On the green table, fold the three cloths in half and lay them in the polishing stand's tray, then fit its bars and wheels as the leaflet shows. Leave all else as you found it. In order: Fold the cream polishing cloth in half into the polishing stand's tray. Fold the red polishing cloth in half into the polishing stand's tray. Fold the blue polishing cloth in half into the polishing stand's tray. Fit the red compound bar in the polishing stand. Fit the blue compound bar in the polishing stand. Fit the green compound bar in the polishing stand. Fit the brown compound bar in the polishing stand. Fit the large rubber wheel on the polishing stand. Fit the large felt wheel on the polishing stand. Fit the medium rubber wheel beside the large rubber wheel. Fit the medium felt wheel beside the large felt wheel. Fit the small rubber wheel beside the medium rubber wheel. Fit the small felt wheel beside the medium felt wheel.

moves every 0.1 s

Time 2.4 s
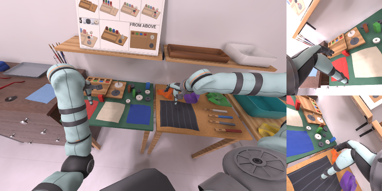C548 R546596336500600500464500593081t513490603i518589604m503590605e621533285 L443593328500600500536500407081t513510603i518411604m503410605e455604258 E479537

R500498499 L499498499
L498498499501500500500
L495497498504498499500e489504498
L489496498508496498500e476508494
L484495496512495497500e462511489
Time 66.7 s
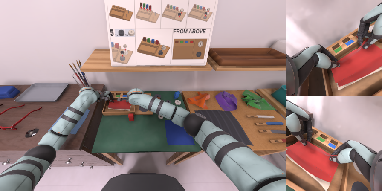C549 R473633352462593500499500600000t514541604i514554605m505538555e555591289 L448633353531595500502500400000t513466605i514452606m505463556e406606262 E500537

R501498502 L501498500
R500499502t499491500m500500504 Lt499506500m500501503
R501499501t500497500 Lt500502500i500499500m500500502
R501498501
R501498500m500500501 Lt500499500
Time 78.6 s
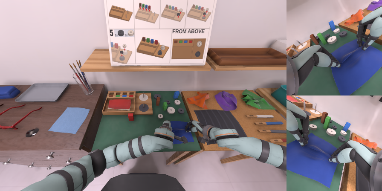C549 R566640304465594499500501600000t513537605i513550605m505537563e634571237 L541640304537593500501499400000t513467606i515458605m505463560e454617261 E500537

Rt501517493i502485495
Rm500500497 Lm500500497
R500500499m500500497
hold
Rm500500497 Lm500500497
hold
Rm500500498
Rm500500498 Lm500500498
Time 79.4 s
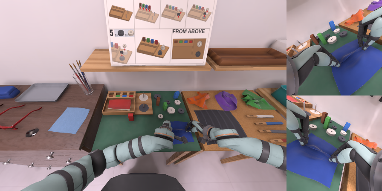C549 R566640304465594499500500600000t514537605i513548605m505537555e634571237 L541640304537593500501499400000t513466606i514457605m505462554e454617261 E500537

Rm500500498
Rm500500498
Rm500501498
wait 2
R500497499 L499497500
R500493499 L500494500
R499490499t501515495i502488496 L500491499t501480493i503515493
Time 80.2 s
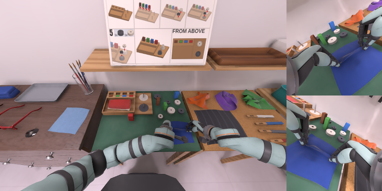C549 R567639304466594499500501600000t513537605i513548605m505538553e634570236 L541639304537593500501499400000t513466606i514457605m505462553e455617261 E500537

R499488499t500510497i501493498 L499488499500500499500t501485496i502511496
R499487499t500509497i501494498 L499487499t501487496i502510496
R499487499t500509497i501493498m500500501 L499487499
R499486499t500510497 L499487499m500500501e502496505
R499485499501499499500 L500486499t501486496i501509497e501494509
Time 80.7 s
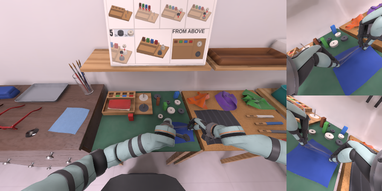C549 R566632304466594500499500600000t513537605i513549605m505538553e635564237 L541632304537593500501499400000t512466606i515460604m505462553e456617261 E500537

R499485499m500499501 L499485499t502484495i501510496e500493511
R499485499500500500500 L499485500t503482494i502511495m500500499e501495509
R498485500i501492498 L498485500t502496499i499499500m500500501e502495507
R498485500 L498485500t502498499m500501504e501495508
R497486501 L497486500m500501506e500494508
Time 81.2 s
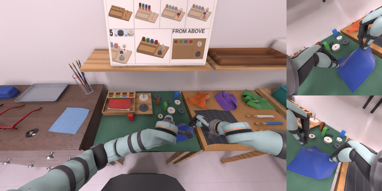C549 R566625304466594500499500600000t513537605i513549606m506537554e636558238 L540625304538593500501499400000t511466606i514457605m505463556e456614266 E500537

R497487501i501492497 L497487501t502497499m500501506e500495508
R495488501t500511496 L496488502t502493498i501505499m500500503e499496506
R494490502 L493490502m500500501
R492491503 L492491503m500500499
R491492502t500510497 L492492503t502495498
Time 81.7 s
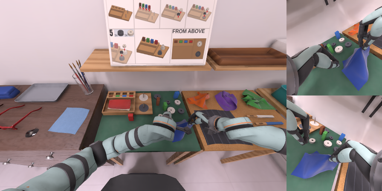C549 R563620306466594500499500600000t513538605i513549605m506537554e636556240 L538619306538593500501499400000t511465605i514457606m505463560e456612268 E500537

R491492503 L491493503i500504499
R492494502 L492494502t501496498i500503499m500500501
R495496501 L495496500m500500501
Li501503499
hold
Li501501499
Lt502497499i500499500
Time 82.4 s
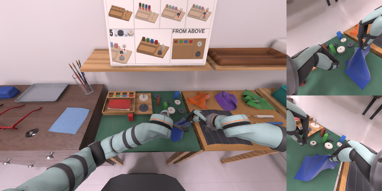C549 R561618307466594500499500600000t513538605i513549606m506538554e635558242 L535618306537593500501499400000t511467605i515459605m505464560e454613268 E500537

Lm500500501
Lt501498499i499498500
Lt501497499i500498500m500500502
Lt501496499
Li500499500
hold
hold
Li500498500
hold
hold
hold
hold
Lt501497499
hold
hold
Lt501496499
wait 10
R501501499 L499499500t501498499i500496501
R503505500 L500500500t501507500i499488502
R505507500 L500501499t500517500i498478502
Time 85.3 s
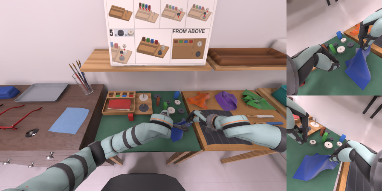C549 R562620307466594500499500600000t513538605i513549606m506538554e635558242 L535618307537593500501499400000t512470605i515455606m505464562e454612268 E500537

R505508500 L500502499t500521499i498475500
R505509500 L500503499t500516499
R505510499 L501504499501499500500t501508499i500490497
R504511499 L502505499
R504511500500499500500 L502505499i500499499
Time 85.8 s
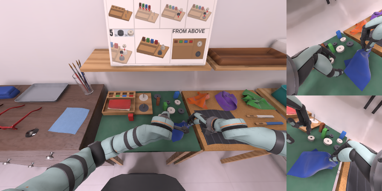C549 R565625307466594500499500600000t513538605i513549606m506538554e635561240 L536621307537593501502500400027t512488604i513433605m505464562e454613268 E500537

R504511500 L502506500
R503511499 L503507500i499501500
R503511499 L504507499t500499500
R502511499 L505507499t500499501e501497504
R502510500 L506508500
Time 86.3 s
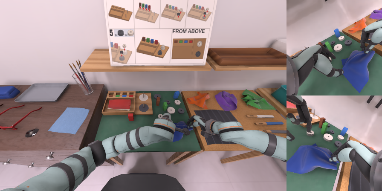C549 R567633307466594499498500600000t513538605i513549606m506538554e635565239 L539626307537593501502500400026t512488604i512434605m505464562e454612268 E500537

R502509500 L506508500
R501509499 L505507500
R500507499 L504506500
R499503499 L502502499
L500499499
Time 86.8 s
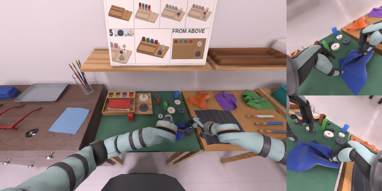C549 R567637308466594499498500600000t513538605i513549606m506538554e634569238 L542630307537593501502500400026t512487605i512434605m505464562e455612269 E500537

hold
hold
L500501499t500495499i500505500
L501504499
L502505499501499500500t500495500
L502505499502499500500t500496500i500504500
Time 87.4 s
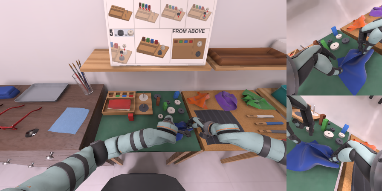C549 R568637308466594499498500600000t513538605i513549606m506538554e634569238 L543632307537593502503501400019t513482604i513438605m505464562e456612268 E500537

L502506499t500499500i500502500
L502507499502500499500t501494499i501508499m500500499
L501507499t500499500i500501500m500500501
L501507499t501494499i501506499m500500499
L501507499t500501501i500498501m500500501
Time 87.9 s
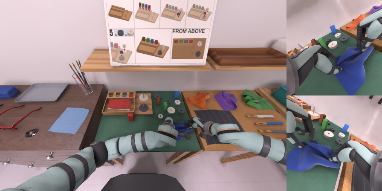C549 R568637308466594499498500600000t513538605i513549606m506538554e634569238 L544637307538592504503503400011t513478604i513444605m505464562e456612268 E500537

L500507499e500498503
L500506499
L500504499
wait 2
L499499500
hold
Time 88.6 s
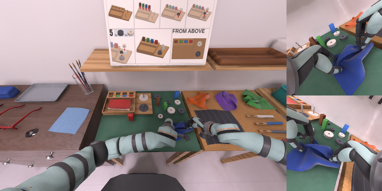C549 R568637308466594499498500600000t513538605i513549606m506538554e634569238 L544640308538592504503503400015t513480605i513441606m505464562e455612268 E500537

hold
L499499498t500495500i500504500
L499499498499500500500t500493500i500506500
L499498497i500507500
Lt499493499i500507499
L499499497t499494499i500507499
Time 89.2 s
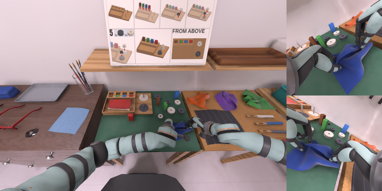C549 R568637308466594499498500600000t513538605i513549606m506538554e634569238 L544640307538593503503502400005t513474605i513448606m505464562e455612268 E500537

L499499497499500500500t499495500i500506500
L499498497t500496500
Lt500496500i501505500
L500498497500501500500t500495500i501506499
Lt500495500i501506499
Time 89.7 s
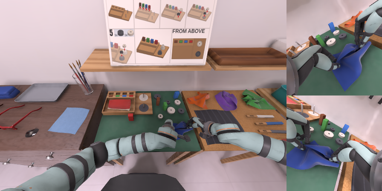C549 R568637308466594499498500600000t513538605i513549606m506538554e634569238 L544640306538593502502501400000t513468605i514455606m505464562e455613267 E500537

Lt500494500i501506499
Lt500493499
Li500504499
L499499499t501488496i502512496m500500499
Lt502482492i503519492m500500497
Lt502480491i504521491
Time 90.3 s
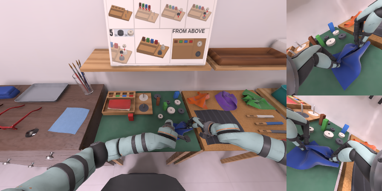C549 R568637308466594499498500600000t513538605i513549606m506538554e634569238 L544640305538593502502501400000t513467606i514455606m505464562e455613267 E500537

Lt501485494i502514494m500500497
Lt501487496i502512496m500500497
hold
Lm500500497
Lt500486495i500513495
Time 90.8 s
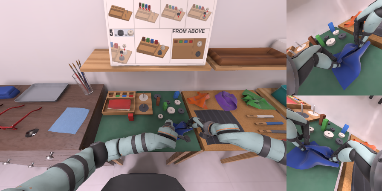C549 R568637308466594499498500600000t513538605i513549606m506538554e634569238 L544640305538593502502501400000t514467606i516456606m505464556e455613267 E500537

Lm500500497
R500498499 L499498499t500485495
R500496499 L499495499i500514495m500500498
R500494498 L498492500499500500500m500499498
R499493498 L498490501t500484494i500515494
R499492498 L497488501
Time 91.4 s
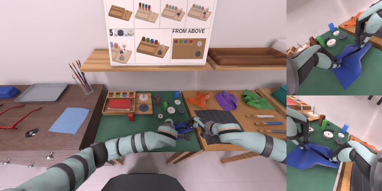C549 R568636307466594499498500600000t513538605i513549606m505538554e635567238 L544637306538593501502500400000t514468606i516456606m505463553e455613267 E500537

R499490498 L497487500t500483494
R499490498 L497487500t501483494e500497504
R499489498 L497487501t504484495i496511495
R498488498 L496486501
R498487498t500511496i501490497 L496485500t506486495i497511494
